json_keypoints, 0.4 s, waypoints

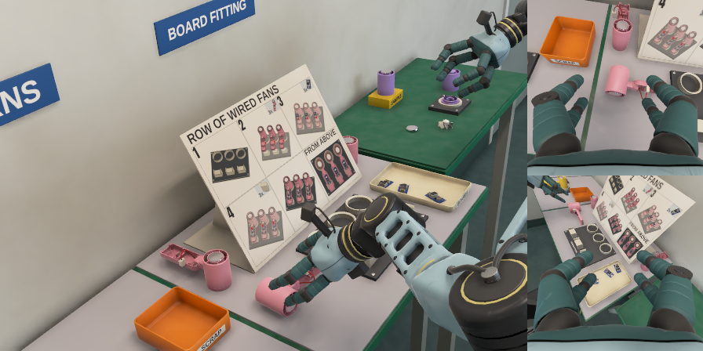R 367 -262 258, 58 63 -52, 79 -60 16, 57, tips 19 -36 131, 19 36 131, -19 36 131, -19 -36 131. L 454 280 107, 73 -4 -68, 1 -100 6, 83, tips 19 49 131, 19 -50 131, -19 -49 131, -19 49 131. Base. Camera 62 960 752, 47 -72 -50, -86 -51 -8
{"right": {"points": [297.4, -337.2, 319.7, 337.2, -238.9, 251.7, 397.4, -284.8, 263.8], "thumb": [18.6, -36.4, 131.1], "index": [18.6, 36.4, 131.2], "middle": [-18.6, 36.4, 131.2], "ring": [-18.6, -36.4, 131.2]}, "left": {"points": [366.4, 284.8, 188.4, 454.7, 229.2, 110.0, 454.1, 331.7, 103.9], "thumb": [18.8, 49.1, 130.9], "index": [18.6, -49.7, 131.4], "middle": [-18.6, -49.4, 131.4], "ring": [-18.6, 49.1, 131.3]}, "base": [0.0, 0.0, 0.000]}

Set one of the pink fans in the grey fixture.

{"right": {"points": [297.7, -337.2, 319.7, 337.3, -238.9, 251.6, 397.9, -285.0, 263.9], "thumb": [18.6, -36.9, 131.2], "index": [18.6, 36.6, 131.4], "middle": [-18.6, 36.6, 131.4], "ring": [-18.6, -36.6, 131.4]}, "left": {"points": [355.4, 296.4, 177.5, 441.5, 231.2, 104.2, 452.5, 333.0, 98.3], "thumb": [18.8, 49.3, 130.9], "index": [18.6, -49.4, 131.4], "middle": [-18.6, -49.1, 131.5], "ring": [-18.6, 49.4, 131.3]}, "base": [-0.1, 0.0, 0.000]}
